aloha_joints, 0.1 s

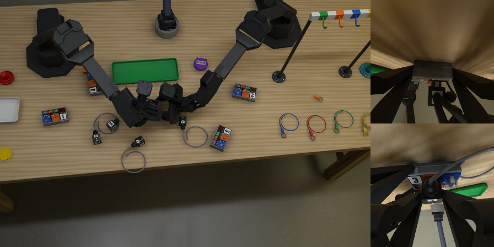R joints 33 38 76 35 92 -129, 358 -140 58, -62 28 -73, -42 -91 1, 27. L joints 50 53 59 59 53 -92, 360 -106 18, -27 -74 -61, 94 -34 0, 55. Camera 1023 -213 1412, -38 14 -92, 19 98 7
[0.874, 0.934, 1.033, 1.028, 0.924, -1.599, 0.84, 0.572, 0.660, 1.329, 0.608, 1.614, -2.252, 0.41]

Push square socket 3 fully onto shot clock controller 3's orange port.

[0.874, 0.934, 1.033, 1.028, 0.924, -1.600, 0.76, 0.572, 0.665, 1.329, 0.610, 1.612, -2.255, 0.34]
